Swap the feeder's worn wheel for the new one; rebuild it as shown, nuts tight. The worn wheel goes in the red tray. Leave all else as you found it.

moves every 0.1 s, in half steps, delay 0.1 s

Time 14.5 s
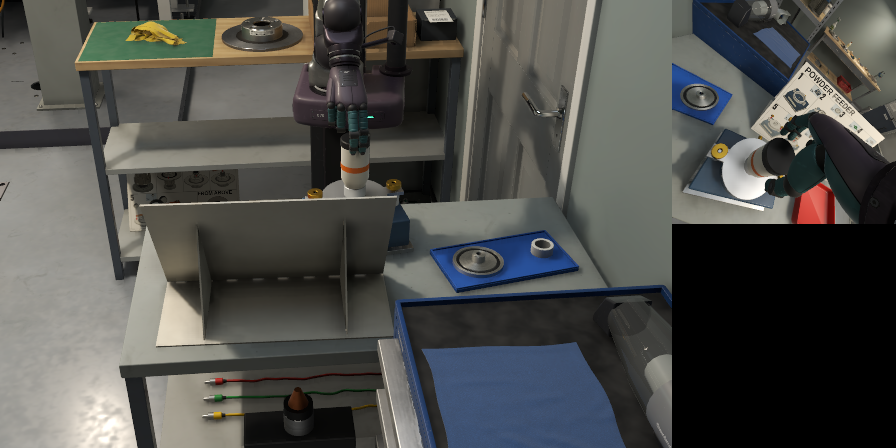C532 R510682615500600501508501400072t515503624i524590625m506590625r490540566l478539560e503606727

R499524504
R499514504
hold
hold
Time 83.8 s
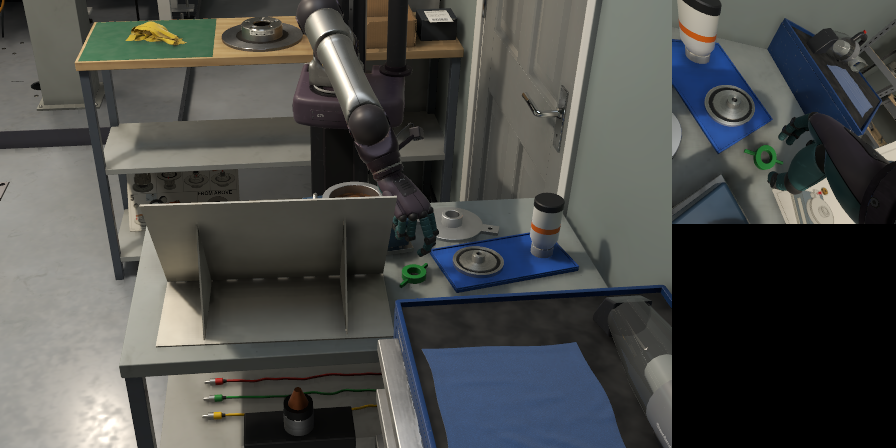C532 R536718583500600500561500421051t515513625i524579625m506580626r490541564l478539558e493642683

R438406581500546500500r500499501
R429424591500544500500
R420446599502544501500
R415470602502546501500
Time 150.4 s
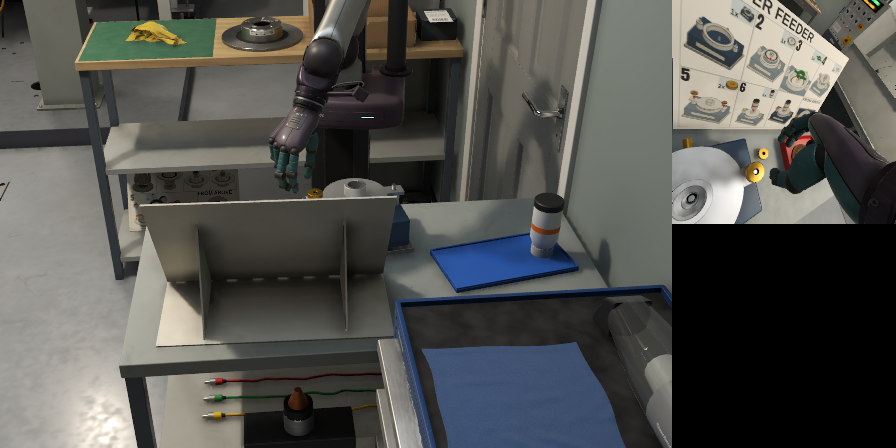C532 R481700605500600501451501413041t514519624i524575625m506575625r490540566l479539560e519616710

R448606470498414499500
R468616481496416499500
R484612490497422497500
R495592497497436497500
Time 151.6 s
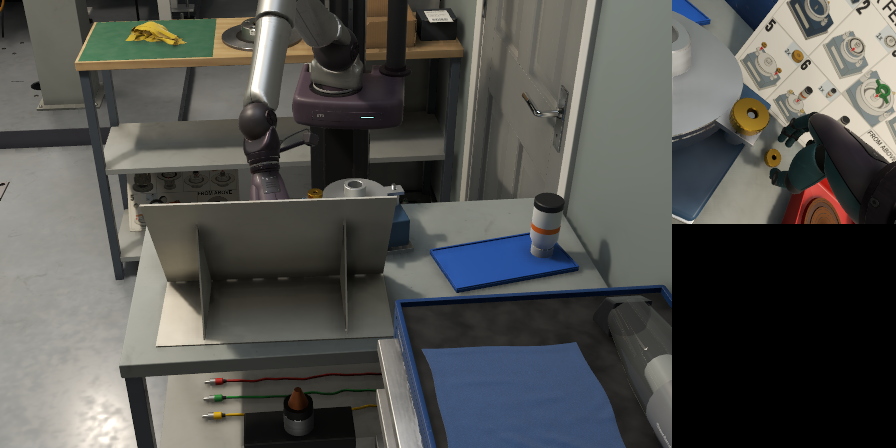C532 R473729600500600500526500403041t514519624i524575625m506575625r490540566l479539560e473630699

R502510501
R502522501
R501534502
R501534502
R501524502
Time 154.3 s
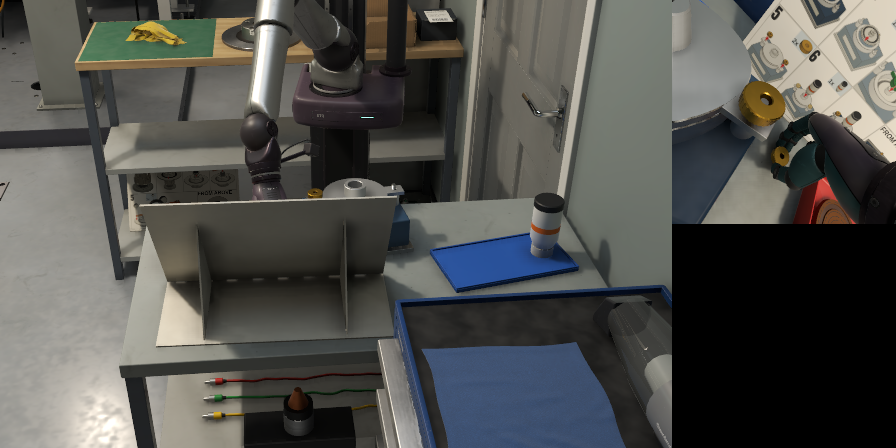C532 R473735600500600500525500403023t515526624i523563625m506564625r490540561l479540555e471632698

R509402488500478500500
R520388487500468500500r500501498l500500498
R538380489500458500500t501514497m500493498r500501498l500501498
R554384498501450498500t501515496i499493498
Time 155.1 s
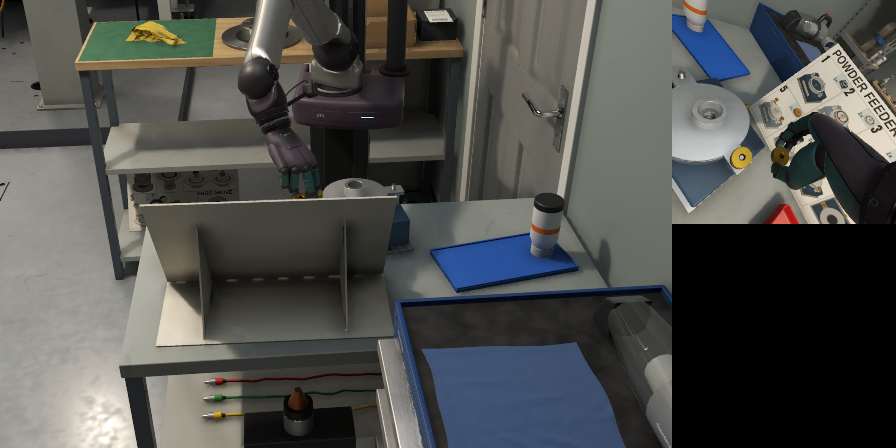C532 R486702598500600500562500421022t515527624i524563625m507564626r490542556l478541551e473626703

R614464555500448500500
R615480559501450498500
R614494563501452498500
R612506562501452498500
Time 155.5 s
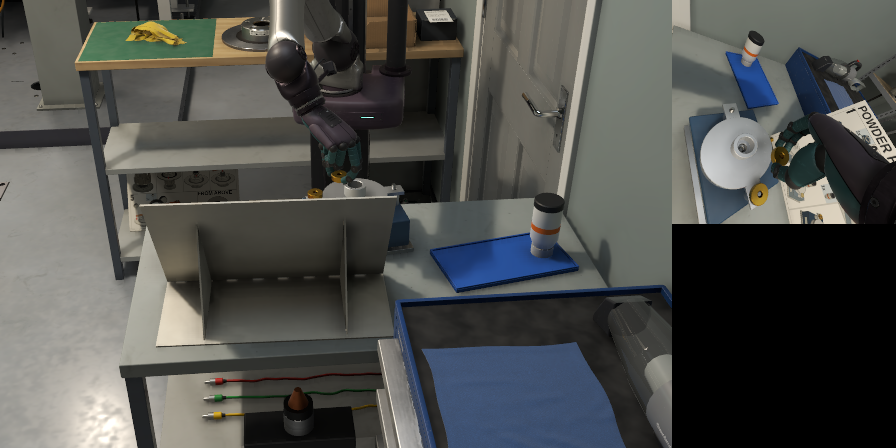C532 R505695606500600500583500444022t515527624i524563625m507564625r490543556l478542551e476623705

R607518559500456500500
R598524552500462500500
R574526540502474501500
R551520528500484500500
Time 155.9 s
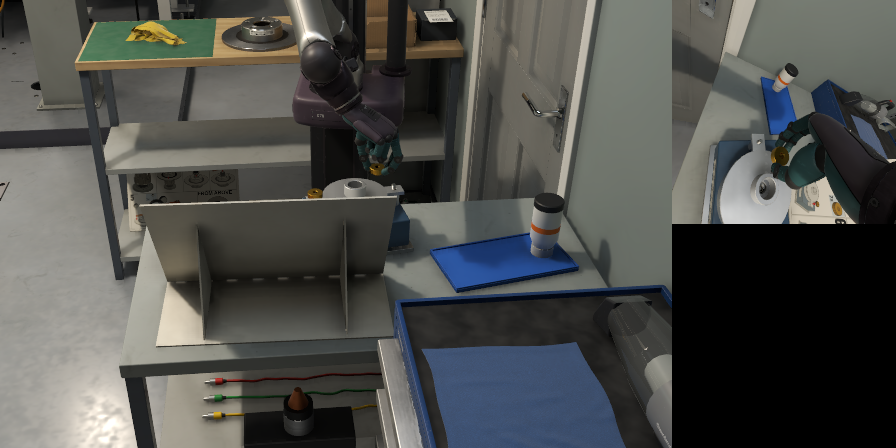C532 R524698616500600500594500467022t515527624i524563625m507564625r490543556l478542551e479622705

R527512515
hold
R503498503501500498500
R499498502
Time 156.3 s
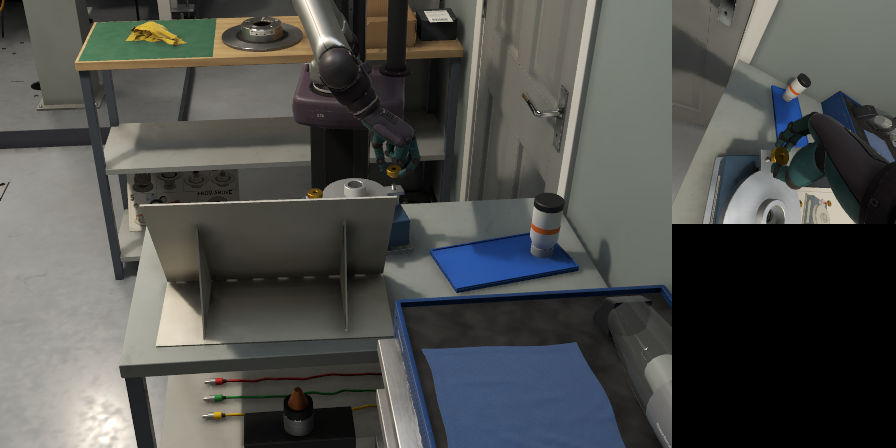C532 R530701619499600500597500474022t515527624i524563625m507564625r490543556l478542551e481622704

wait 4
R497498503
hold
hold
hold
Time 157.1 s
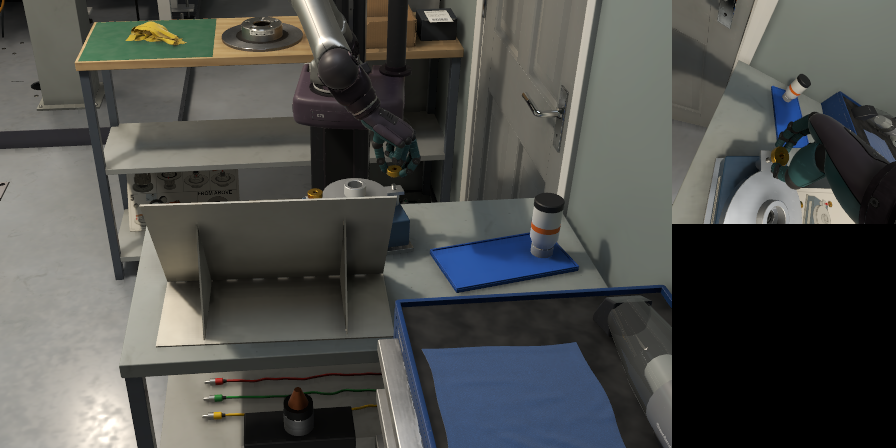C532 R530701620500600500597500474022t515527624i524563625m507564625r490543556l478542551e480622704

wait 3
R499510504t502520494i498491498m499490496
R499520504m499489496
R499528504i498491497
R499526504t502520494i498490497
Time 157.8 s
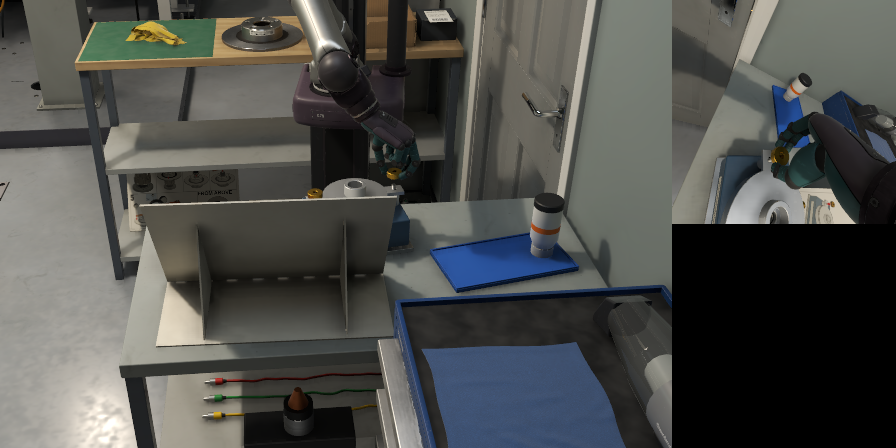C532 R530703620500600500597500474021t516527624i524563626m506564625r490543556l478542551e480622704

R499522504
R499520504500502500500
R498512501500510500500
R498506501500522500500
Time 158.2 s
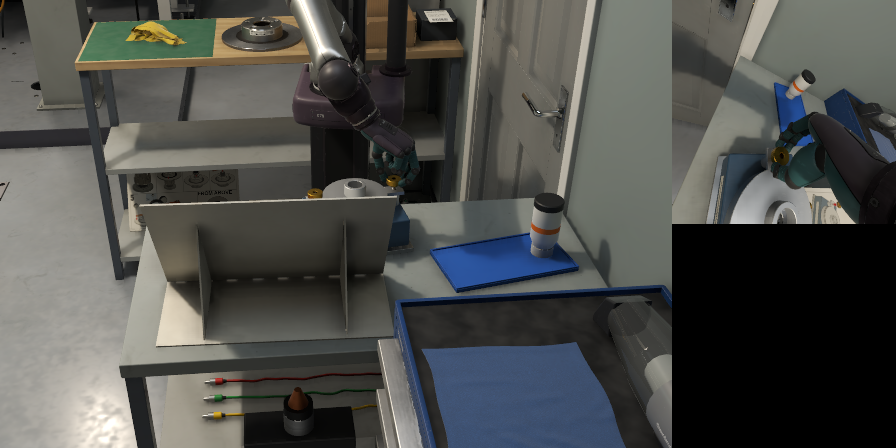C532 R530707620500600500596500473021t516527624i524563625m506564626r490543556l478542551e480624703

R499500504500542500500
R499500504500562500500
R499498504499580502500
R499498504499590502500
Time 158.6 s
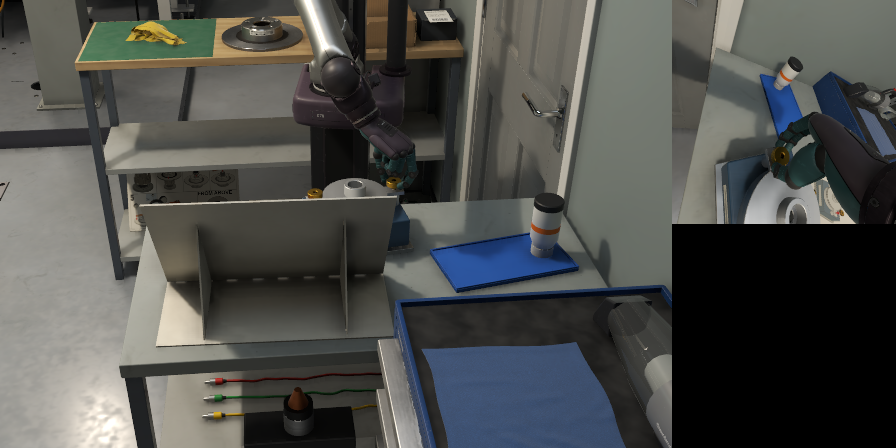C532 R530707620500600500586500450021t515527624i524563625m506564626r490543556l478542551e482620707

R499500504499596502500
R499500504500596500500
R498500506500592500500
R498500506498584499500
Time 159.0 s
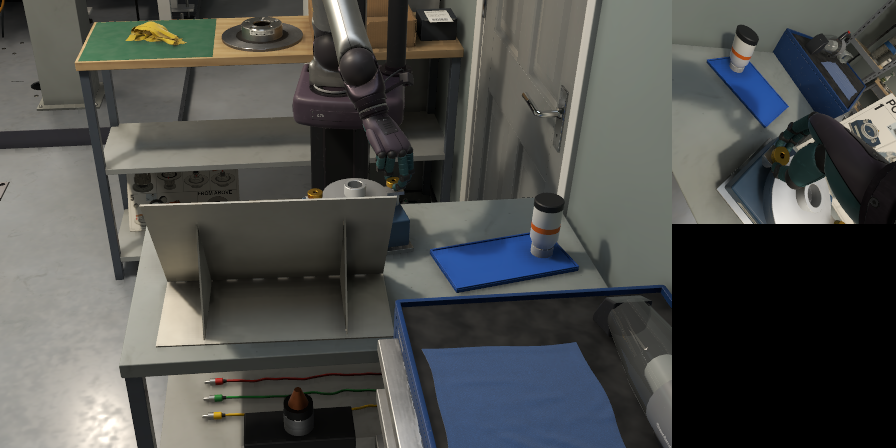C532 R531707620500600501547501412021t515527624i524563625m506564626r490543556l478542551e495612716

R498498506498566499500
R498498506498548501500
R497498503499528502500
hold
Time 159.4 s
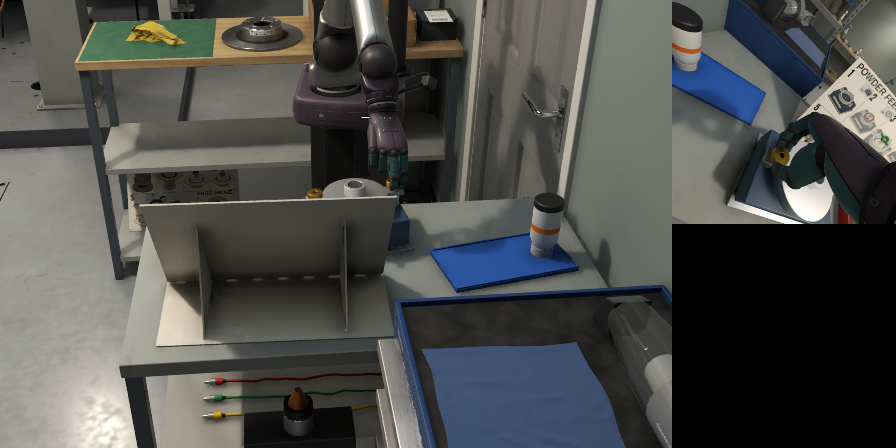C532 R530707620500600500512499401021t515528624i524563626m506565626r490543556l478542551e512609721

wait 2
R499498504
Rt501515495i499492497m500491496
Rt501506499i499497499m500496499
Rt500499500i500501500m500501500
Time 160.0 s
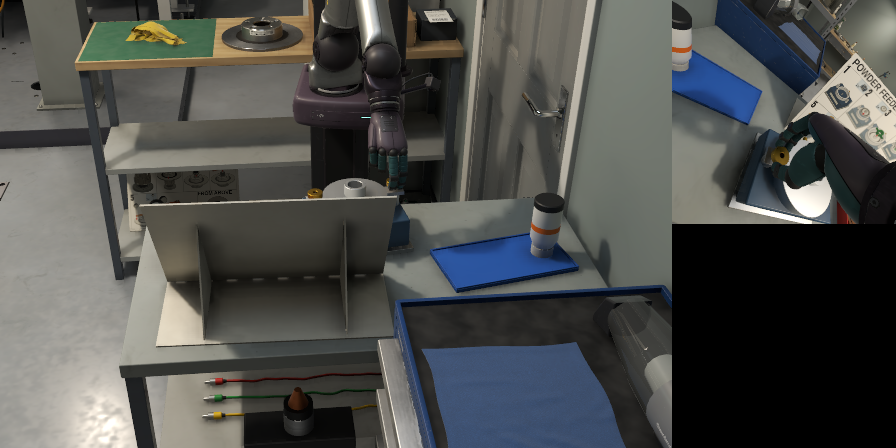C532 R530707620500600500508500400022t515527624i524564625m506565626r490543556l478542551e515609722

Rt500497500i500503500m500503500
Rt500495500i500504500m500504500
Rt500491500i499511499m500510499r500499502l500499501
Rt500494500i499509500r500498506l501498505
Rt500497500i500505500m500505499r500498504l500499504
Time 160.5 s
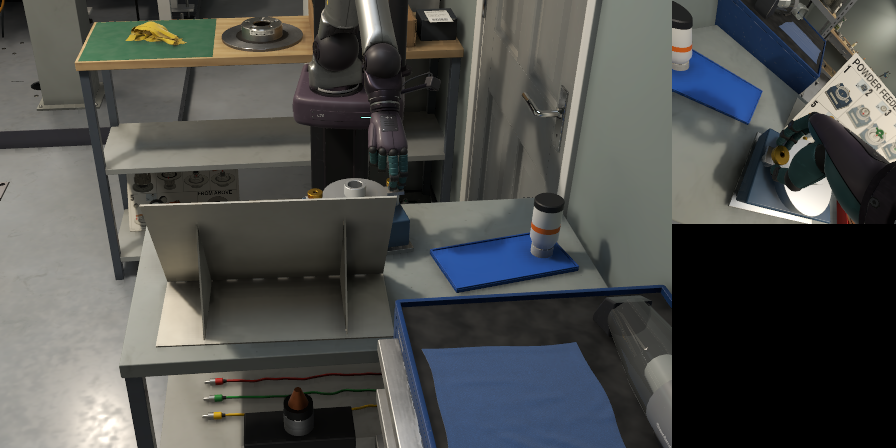C532 R530707620500600500508500400033t515522624i524570625m506571626r490543556l478541551e515609722

Rm501500500r500498506l501499506
R508500486m500498500r500499505
R517502465i500499500r500499505l501499504
R523502459r500500502l500500502
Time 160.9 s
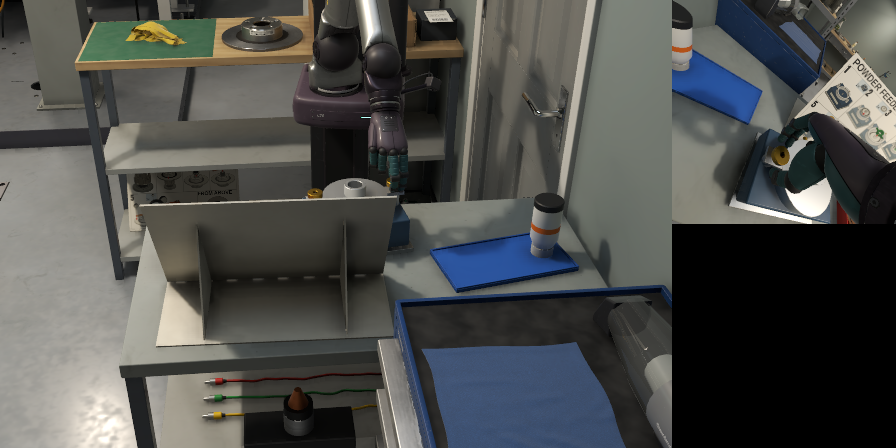C532 R531707619500600500508500400041t515519624i524575625m506575625r490540563l479539557e515609722

R518502461r500500501l500500501
R507498467t500506500
R494498469t499510500
R482498475t497511500
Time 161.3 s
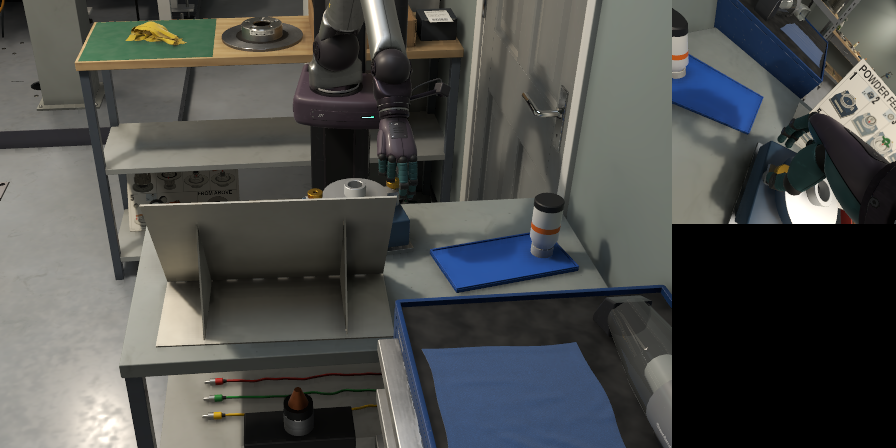C532 R535708613500600500508500400047t518512625i524574625m506574625r490540566l479539559e518613716

R472498480t494510499
R465498491t492508499
R462498502t490504499
R467498516t491498499
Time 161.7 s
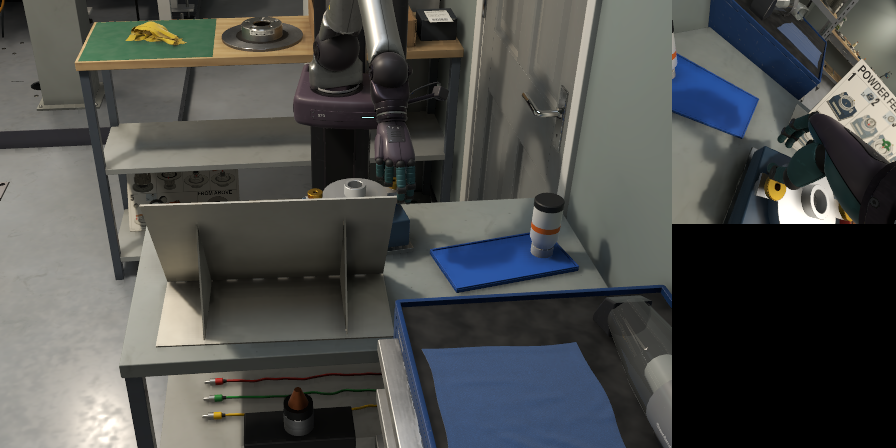C532 R532708609500600500508500400033t520526624i524574625m506574625r490540566l479539559e517614713

R474500526t493494500
R488500532t495491501
R499502535t498489501
R512500532t501488502
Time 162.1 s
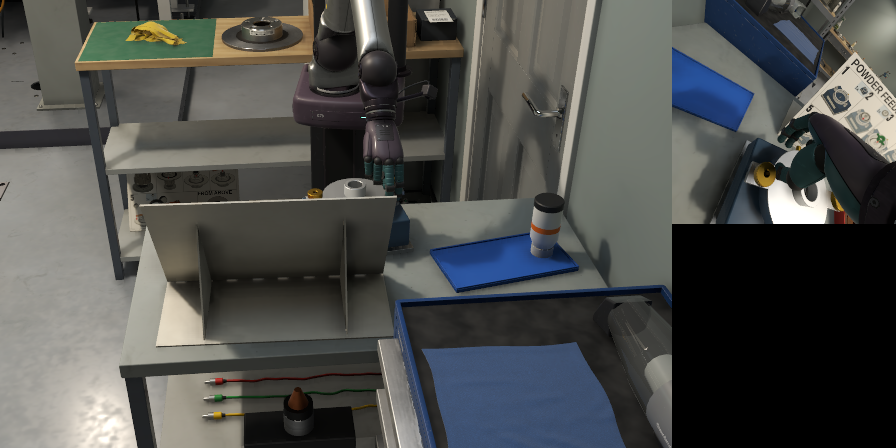C532 R527708611500600500508500400031t510528622i524574625m506574625r490540566l479539559e514612715

R522500526t504488502
R529500514t507491502
R532500502t510496501
R530500489501500498500t511501501e523508490
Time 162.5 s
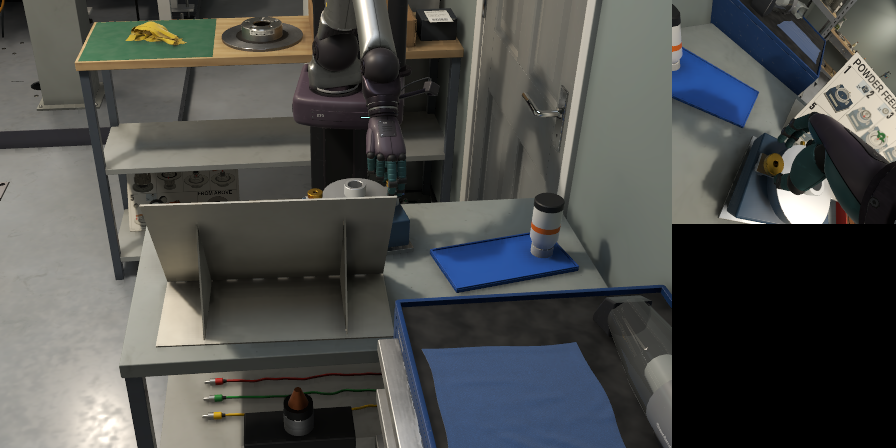C532 R530708615499600500508500400046t506514624i524574625m506574625r490540566l479539559e515611718

R522498481t510506500
R509498473t508510500
R497498472t503511499
R483498477t500510499
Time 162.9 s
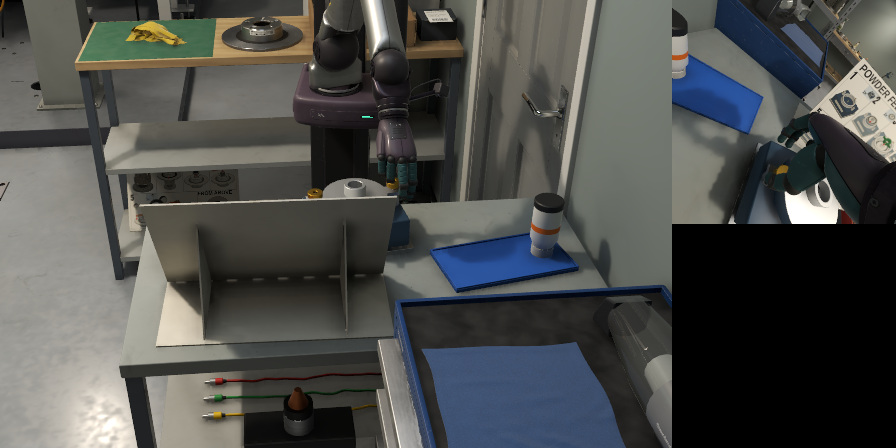C532 R535708613500600500509500400047t520512625i524574625m506574625r490540566l479539559e519612716

R475496483t496508499
R467498493t494505500
R465498501t491503500
R465500514t490499500
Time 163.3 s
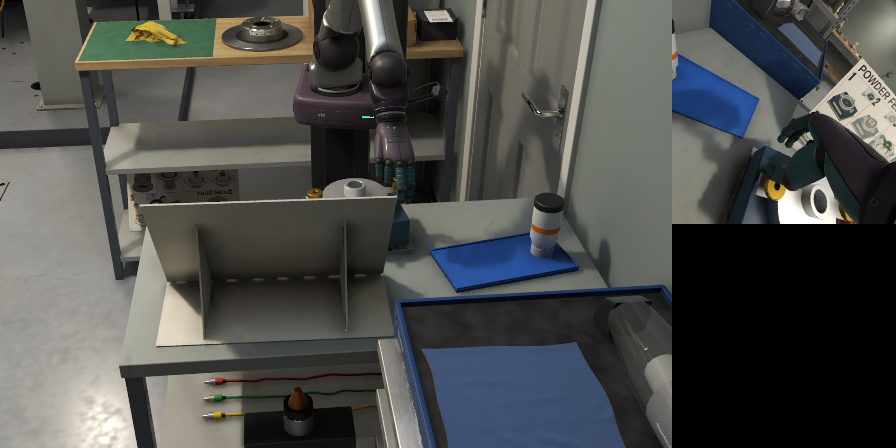C532 R532708609500600500508500400035t524524624i524574625m506574625r490540566l479539559e517614713

R473502526t489494501
R485502533t491490501
R499502537t494487502
R512502532t498486502
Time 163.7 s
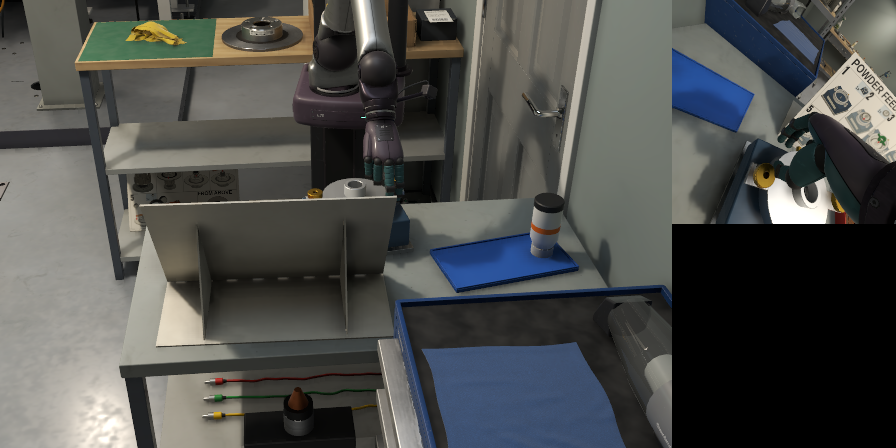C532 R527708611500600500508500400029t512530623i524574625m506574625r490540566l479539559e515612715

R524502527t502487502
R529502516t506490501
R532498504t509495501
R529498491t511500500
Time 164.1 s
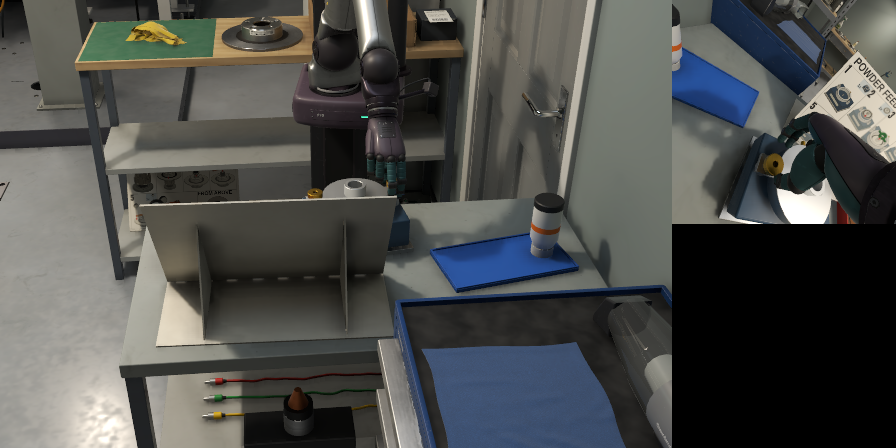C532 R530708615500600500508500400046t506513624i524574625m506574625r490540566l479539559e516611718

R522498481t509505500
R509498473t506509500
R497498472t502510500
R484498475t499511500
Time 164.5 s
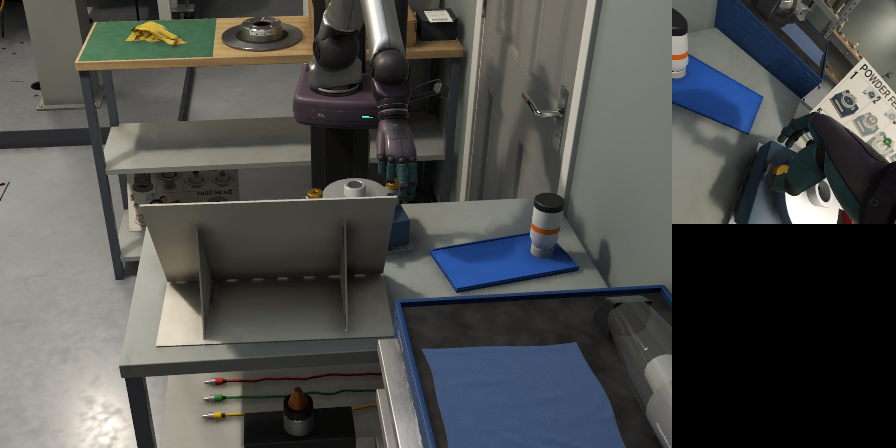C532 R535708613500600500509500400049t519511625i524574625m506574625r490540566l479539559e519613716

R474498481t496509499
R467498491t494507499
R464498503t491505499
R467498516t490501500
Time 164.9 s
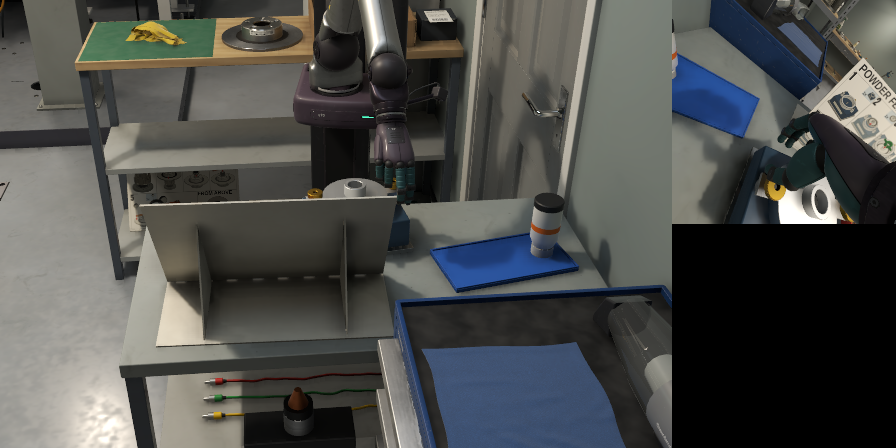C532 R532708609500600500508500400036t523523624i524574625m506574625r490540566l479539559e517614713

R474500526t490496500
R485502533t492492501
R499502537t495488501
R512502532t499486502
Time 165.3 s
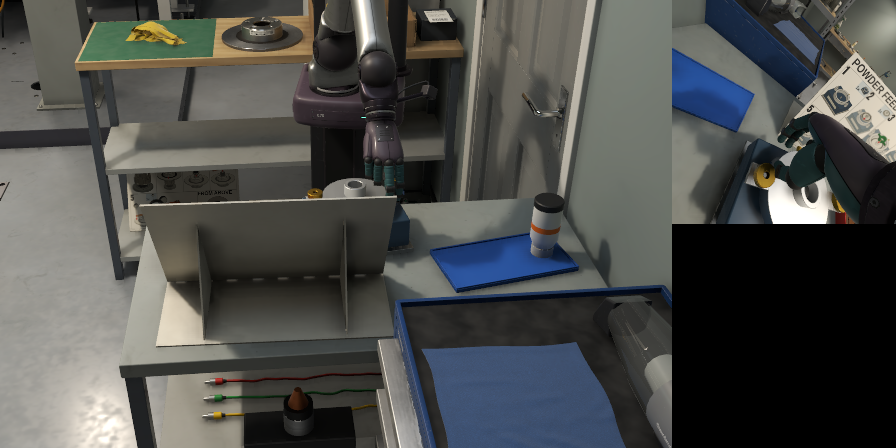C532 R528708611500600500508500400029t512530622i524574625m506574625r490540566l479539559e515612715

R522500528t503486502
R518500534t506489502
R512498540t509495501
R504496534t509500501
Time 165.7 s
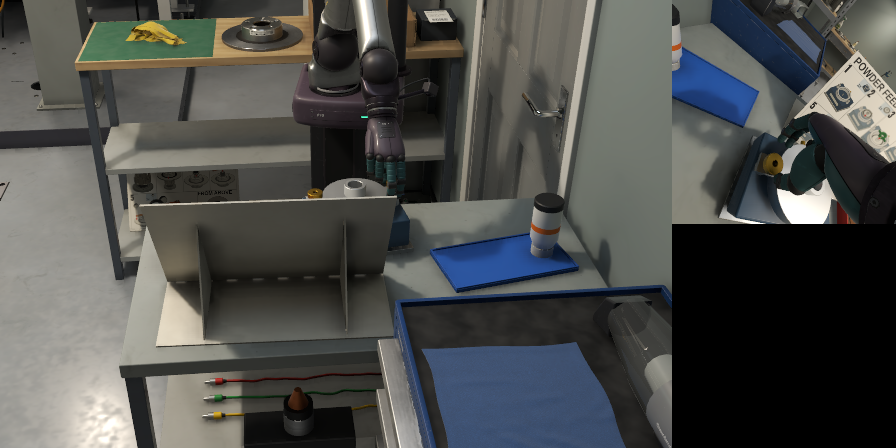C532 R530708616500600500508500400045t508514624i524574625m506574625r490540566l479539559e515611718

Rt503504500
R498498508t501506500
hold
hold
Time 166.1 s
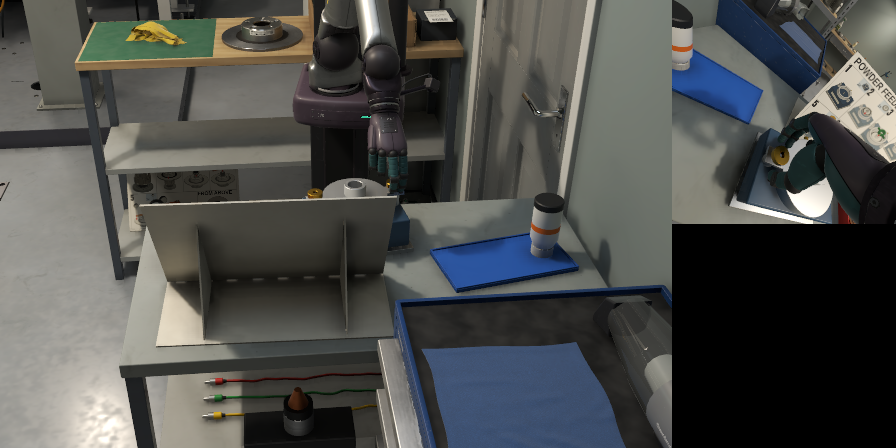C532 R530708620500600500508500400043t516516625i524574625m506574625r490540566l479539559e516609721

R479498492
R465500483
R481500477
R516500477
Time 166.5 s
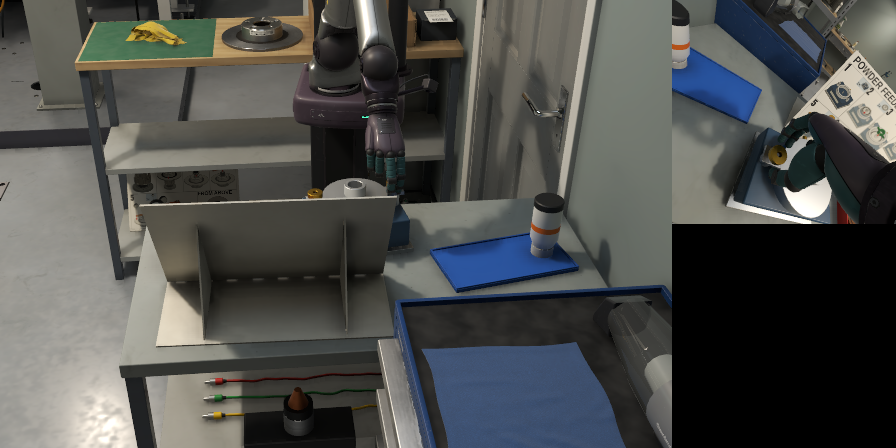C532 R528708619500600500508500400040t516519625i524574625m506574625r490540566l479539559e514609720

R539498483
R538498487
R531498483t504506500
R523498477t506511499
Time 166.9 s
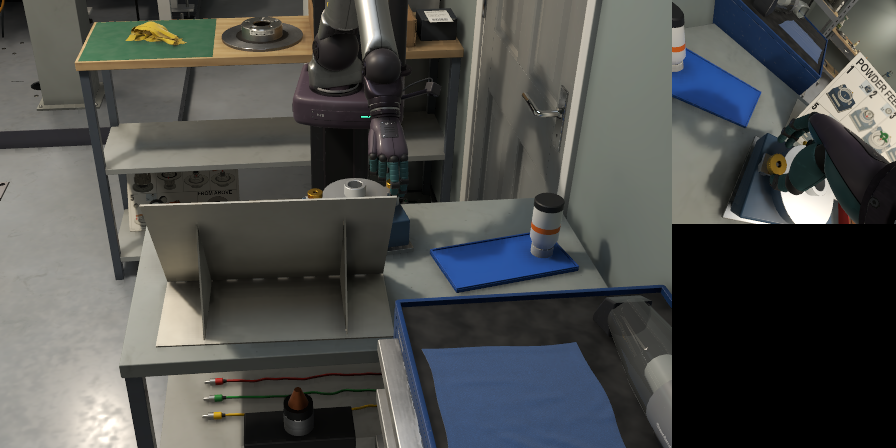C532 R531709615500600501509501400048t511511625i524574625m506574625r490540566l479539559e516611718

R510498471t505515499
R495498470t502517498
R480498474t498515498
R472498482t496509499
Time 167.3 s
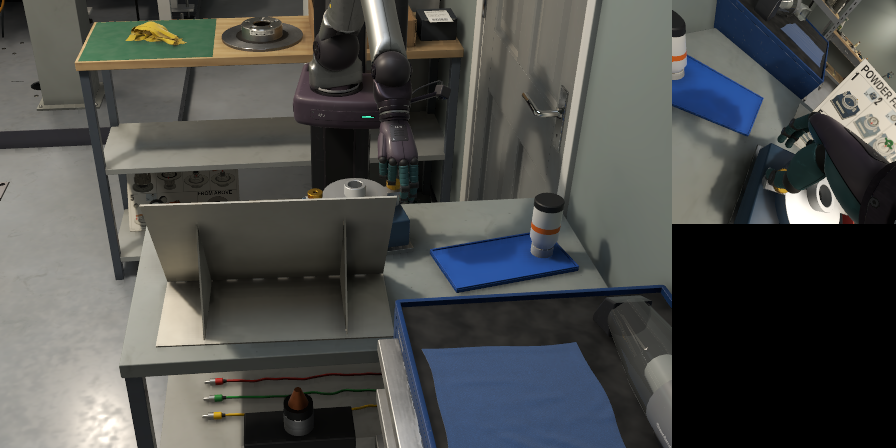C532 R535709611500600500509500400040t520519624i524574625m506574625r490540566l479539559e518613715

R467498493t495503500
R468498504t495498501
R473498516t495495501
R479498525t496493501
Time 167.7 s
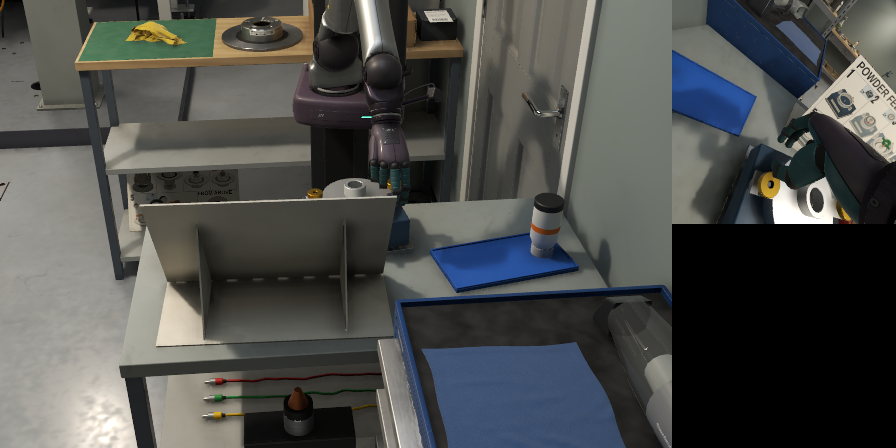C532 R530708609500600500508500400030t517529623i524574625m506574625r490540566l479539559e516614713

R489500532t497490501
R500502533t499489501
R515502531t501486502
R524502525t504486502
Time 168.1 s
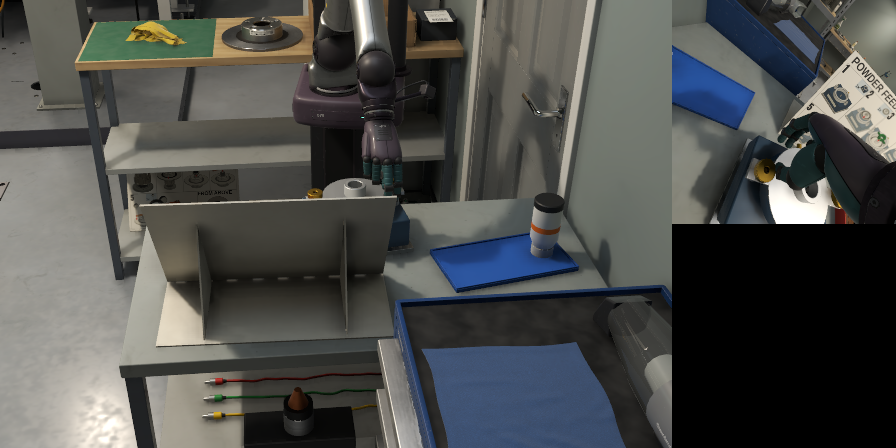C532 R527708612500600500508500400031t510528623i524574625m506574625r490540566l479539559e514612716

R533500515t507489502
R534500503t510495501
R530498487t511501501
R522498479t509506500
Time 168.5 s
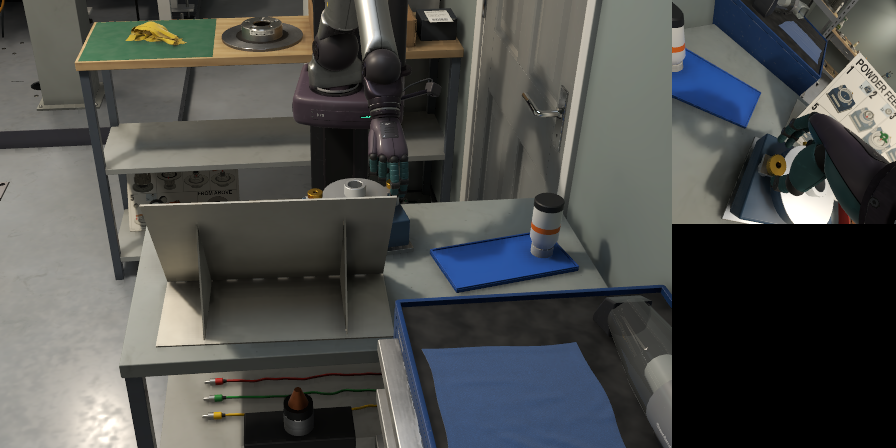C532 R531709615500600500509500400050t510509625i524574625m506574625r490540566l479539559e516611718

R507498473t505509500
R495498472t501510499
R481498476t498509499
R475498483t496507499
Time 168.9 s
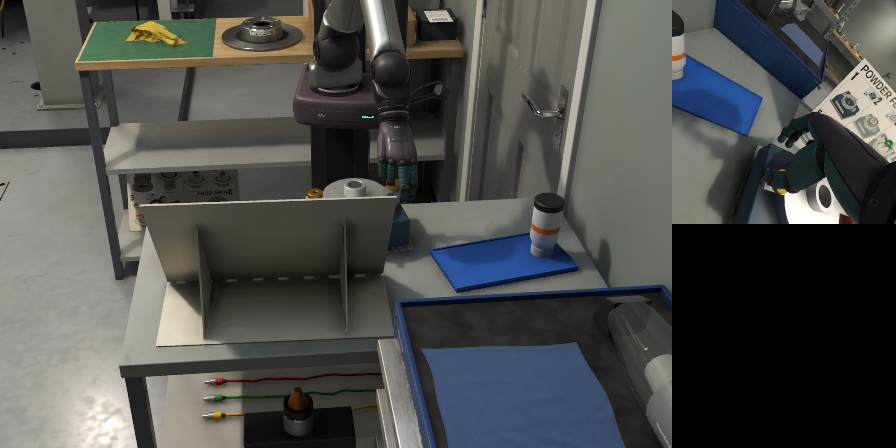C532 R534709611500600500509500400044t522515625i524574625m506574625r490540566l479539559e518613715

R469498494t493506500
R466498503t491503500
R469500517t489499500
R476502527t490494500
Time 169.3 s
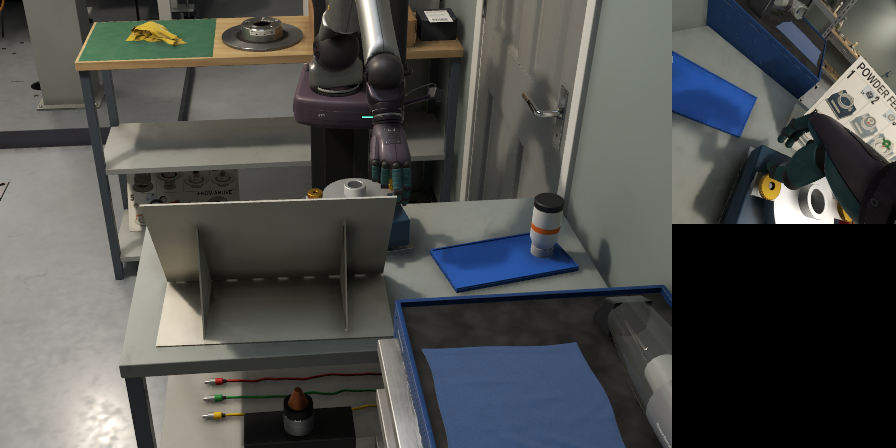C532 R531708608500600500508500400032t521527623i524574625m506574625r490540566l479539559e516614713

R487502534t492491501
R501502535t495489501
R514502533t499487502
R524502525t503488502
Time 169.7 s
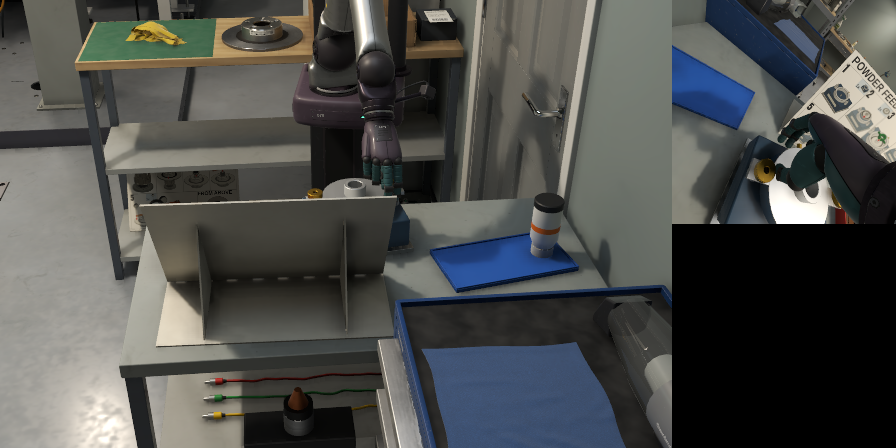C532 R527708612500600500508500400033t509526623i524574625m506574625r490540566l479539559e514612716

R529502514t506490502
R532500502t510495501
R530498489t511500501
R524498479t511506500
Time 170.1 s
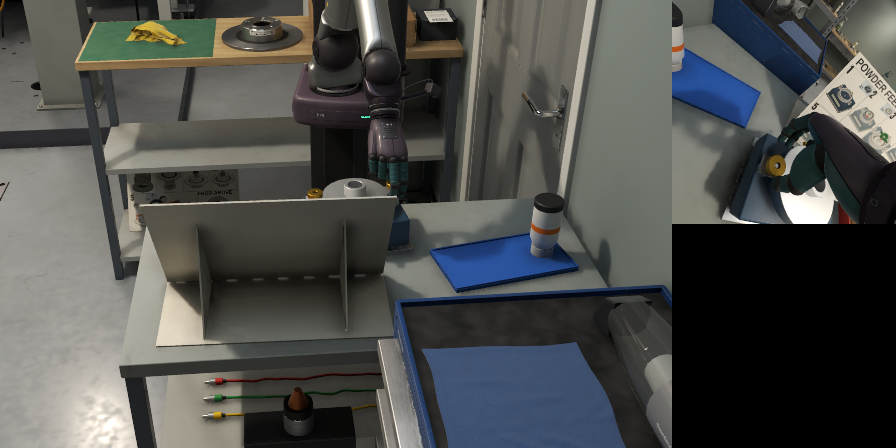C532 R531709615500600500509500400050t508510624i524574625m506574625r490540566l479539559e516611717

R511498472t508511500
R503498474500496500500t504514499
R519500492500470500500t500514499
R537500516500440500500t497511499
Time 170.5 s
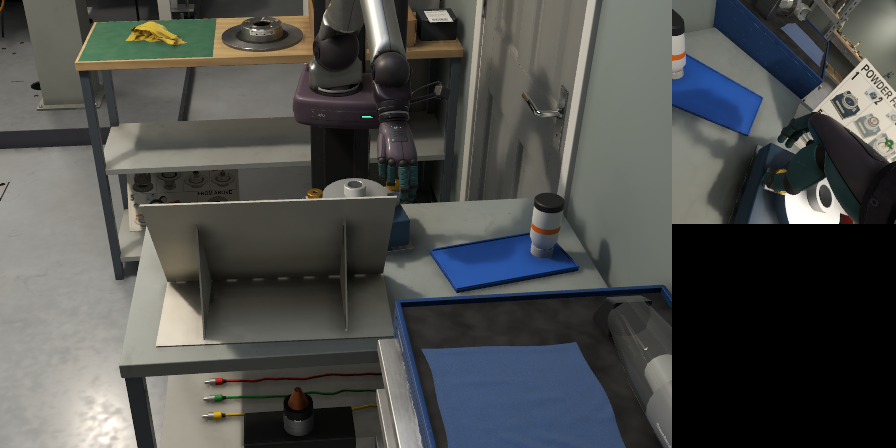C532 R535709611500600500509500400046t521514625i524574625m506574625r490540566l479539559e518613714

R530498543500418500500t496505500
R505494561499412498500t496500500
R479494565499406498500t497497500
R456494540499394498500t498496500
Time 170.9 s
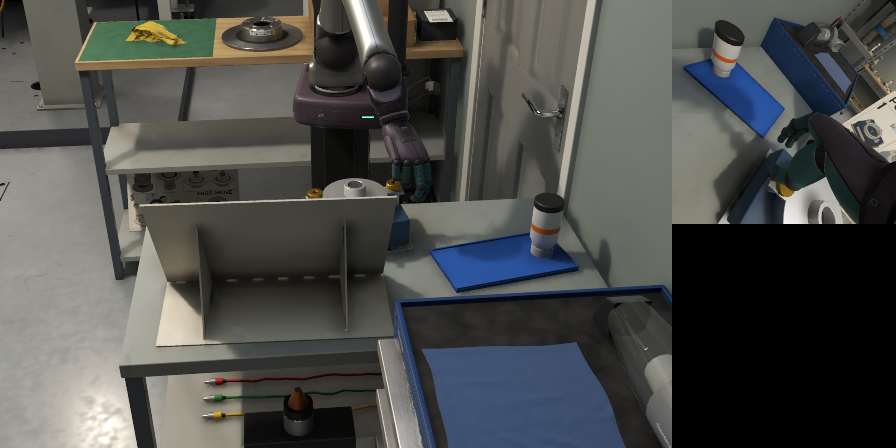C532 R539709616499600501546501411036t517523624i524574625m506574625r490540566l479539559e503613712

R445494512501390498500e377558449
R452494494499418496500e419554454
Re462532471
R491498502501486498500
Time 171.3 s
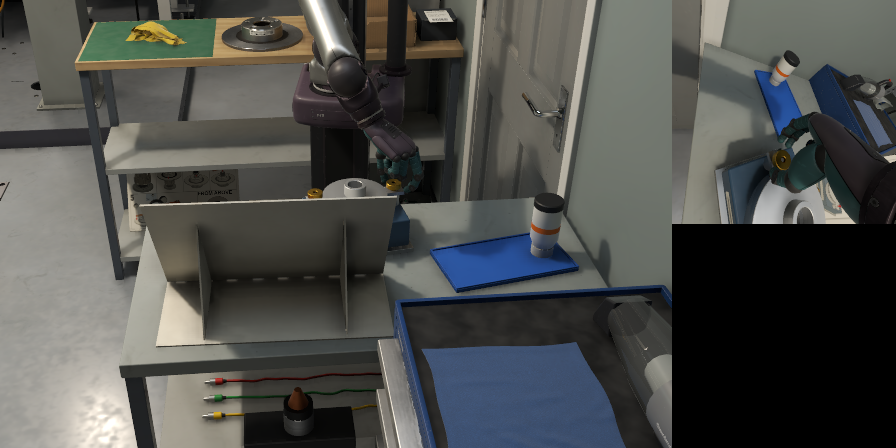C532 R531709620499600500588501452040t515519624i524574625m506574625r490540566l479539559e482620707

hold
R499500504
hold
hold
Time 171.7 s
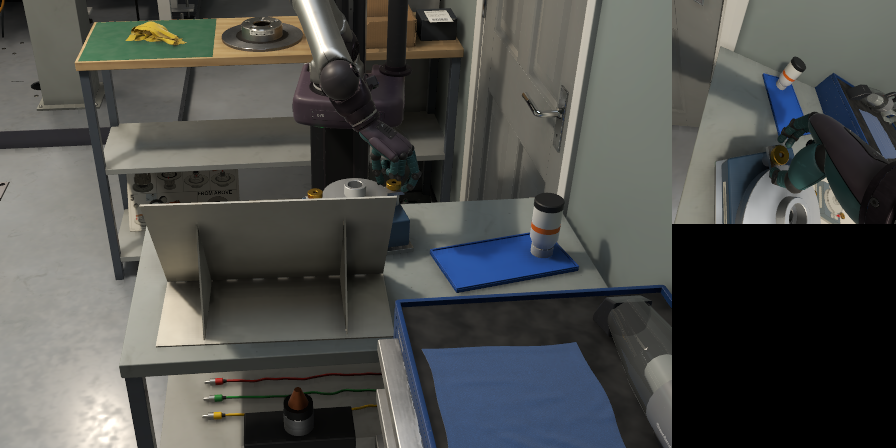C532 R530709620500600500590500457040t515519624i524574625m506574625r490540566l479539559e481621706

R501500502
hold
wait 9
Rt500505500i500495500m500495500
hold
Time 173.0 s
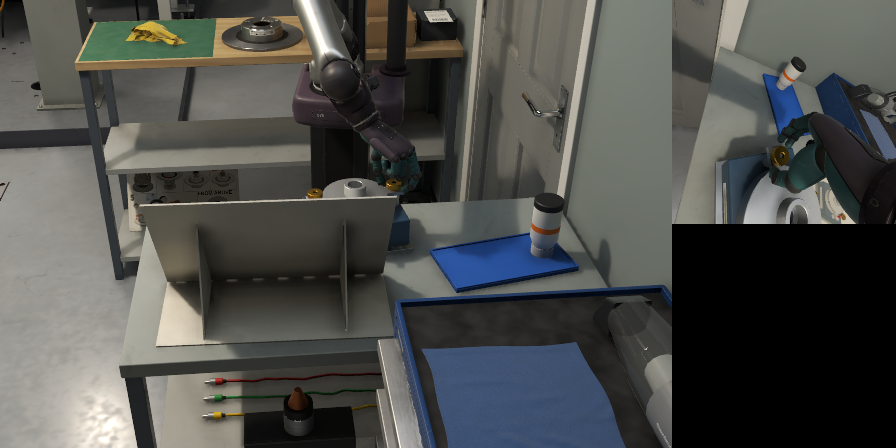C532 R530709620500600500590500457039t515519624i524574625m506574625r490540566l479539559e481621705

Ri500495500m500495500
Rt500503500i500495500m500495500
Rt500503500i500495500m500495500
Ri500494500m500495500
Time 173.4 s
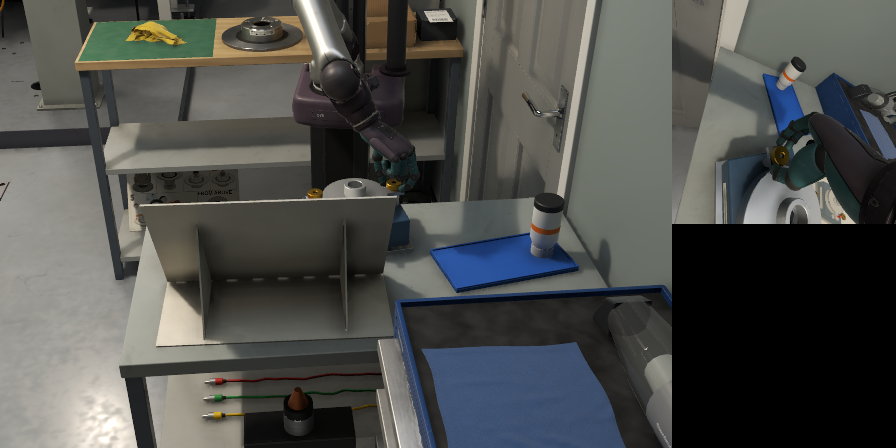C532 R530709620500600500590500457027t515525624i524567626m506567625r490540566l479539559e481621705

Rt499500500i500494500m500498500
Ri500499500
R497498503t501509498i499496498m500496498r500500499l500500499
Rt502517496i499493497m500493497r500500497l501500497
R498498501500506500500t502515496
R498496501500514500500t501514497i499492498m500492497r500500497
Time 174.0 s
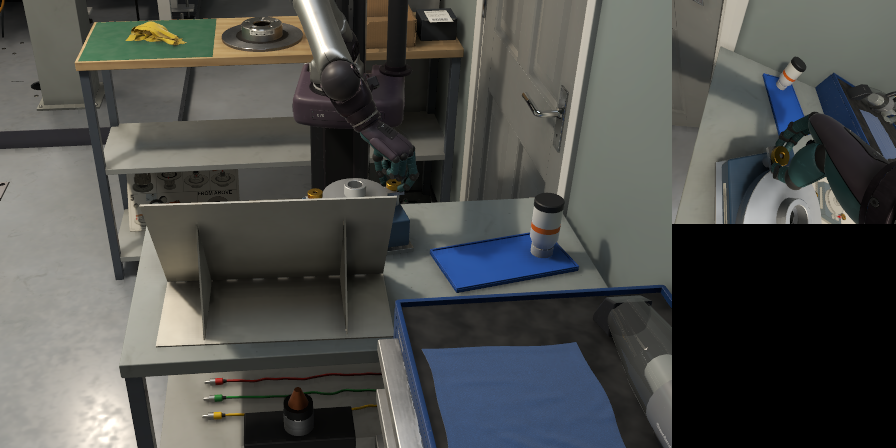C532 R530709620500600500590500457023t515527624i524564625m506565625r490540564l479539558e481621705

R499496502500534500500r500500497l501500498
R499496502500556500500l500500498
R499498502500574500500r500500497l500500498
R499498502499586502500t502514496l500500498
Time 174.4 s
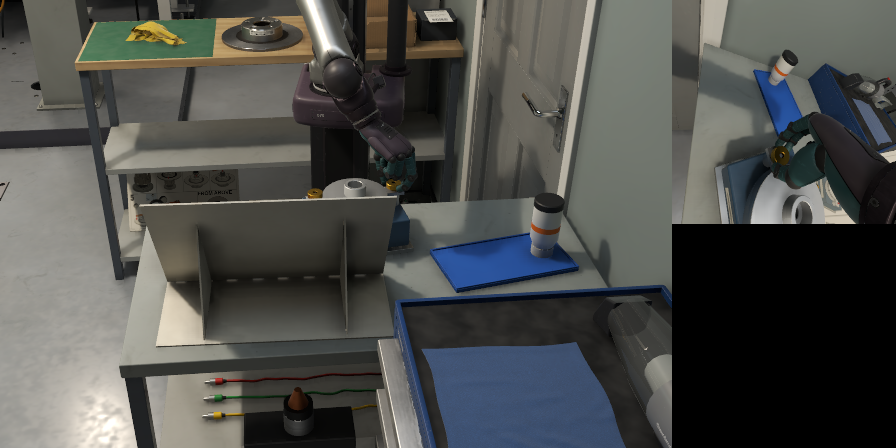C532 R530709620500600501582500443022t515527624i524563625m506565625r490540561l479539555e484618708

R497498503498588501500r500501497l500501498
R497498503498588501500t503516496i498492498m500491497l500501498
R497498503498586499500t504519494i498490497m500490496e614478538
R497498503500584500500t504520494m500489496r499501499l500501499e616488532
